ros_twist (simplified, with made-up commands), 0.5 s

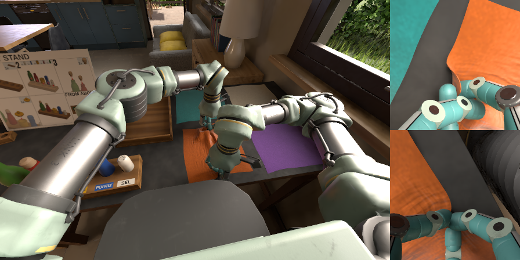R 306 -139 14, 0 0 -100, -46 89 0, 2, tips 0 -11 143, 2 -1 141, -12 5 143. L 521 -150 13, 0 0 -100, -54 -84 0, 12, tips 0 8 142, -21 14 129, 9 -3 135. Base. Head -10 48. Camera 103 -16 477, 65 -11 -75, -17 -98 0

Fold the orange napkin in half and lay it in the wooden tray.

right_twist: {linear: {x: 0.000, y: 0.000, z: 0.000}, angular: {x: 0.00, y: 0.00, z: 0.00}}
right_gripper: {position: 0.003}
right_thumb: {thumb_x: 0.000, thumb_y: 0.000, thumb_z: 0.000}
right_index: {index_x: 0.000, index_y: 0.000, index_z: 0.000}
right_middle: {middle_x: 0.002, middle_y: 0.000, middle_z: 0.000}
left_twist: {linear: {x: 0.000, y: 0.000, z: 0.000}, angular: {x: 0.00, y: 0.00, z: 0.00}}
left_gripper: {position: 0.022}
left_thumb: {thumb_x: 0.000, thumb_y: -0.017, thumb_z: -0.002}
left_index: {index_x: -0.002, index_y: 0.001, index_z: -0.002}
left_middle: {middle_x: 0.015, middle_y: 0.009, middle_z: -0.003}
cmd_vel: {linear: {x: 0.000, y: 0.000}, angular: {z: 0.000}}
head: {pan: 0.00, tilt: 0.00}
